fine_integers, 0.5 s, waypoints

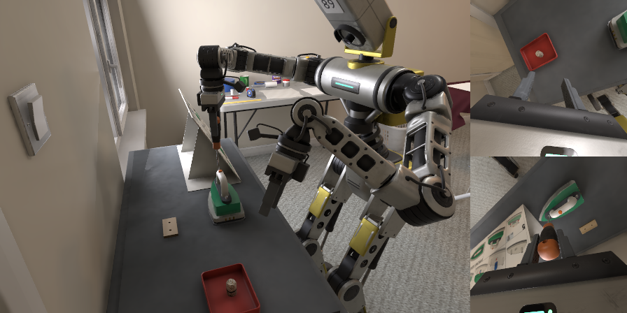R 491 -108 249, 0 1 -100, 54 84 0, 33. L 508 240 193, 41 2 -91, -69 -65 -32, 54. Base. Camera 783 717 574, -35 -83 -43, -91 41 -4
49138,-10751,24930,-8859,-30105,-70,3254,50762,23995,19299,-26372,12073,-5548,5389,0,0,0

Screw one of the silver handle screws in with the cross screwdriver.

49161,-10796,24188,-6854,-30645,-3,34,50758,24012,19287,-26374,12071,-5545,5388,0,0,-3
